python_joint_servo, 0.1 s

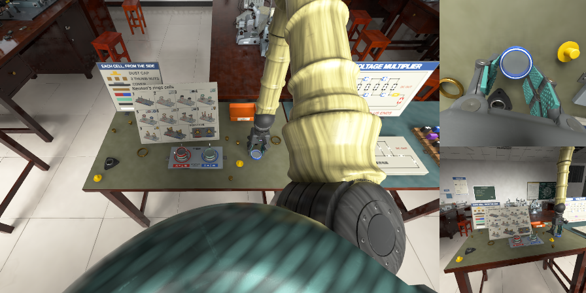R joints 122 36 -20 119 1 3 -3, 446 -543 21, 0 0 -100, 61 79 0, 55. Torso joints 807. Base. Head -38 54. Camera 108 -48 832, 47 -36 -81, -62 -79 0
arm.servo_j([2.137, 0.621, -0.356, 2.075, 0.010, 0.049, -0.055])
arm.gripper.move(0.055)
torso.move(0.807)
base.move(0.000, 0.000, 0.000)
head.move(-0.663, 0.937)

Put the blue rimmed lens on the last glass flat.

arm.servo_j([2.160, 0.543, -0.337, 2.099, 0.047, 0.026, -0.020])
arm.gripper.move(0.046)
